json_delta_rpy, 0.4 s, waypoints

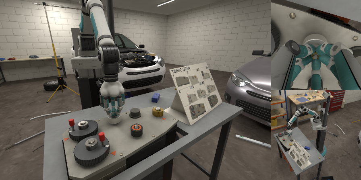R 610 177 100, 0 0 -100, 27 96 0, 11, tips 0 -15 146, 13 -4 145, 8 10 145, -7 11 146, -14 -3 145. Base. Camera 1139 197 385, -93 14 -33, 16 99 -2

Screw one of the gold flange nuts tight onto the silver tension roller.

{"arm": {"position": {"x": -0.6, "y": -0.7, "z": 1.1}, "rotation": {"roll": -0.1, "pitch": -0.1, "yaw": -49.3}, "grip": 0.00, "thumb": {"thumb_x": 0.0, "thumb_y": 15.9, "thumb_z": -10.0}, "index": {"index_x": -20.9, "index_y": 6.0, "index_z": -15.0}, "middle": {"middle_x": -13.8, "middle_y": -16.9, "middle_z": -13.9}, "ring": {"ring_x": 12.0, "ring_y": -19.8, "ring_z": -16.0}, "little": {"little_x": 22.9, "little_y": 4.0, "little_z": -15.0}}, "base": {"forward": -0.2, "left": 0.2, "turn_left": 0.0}}
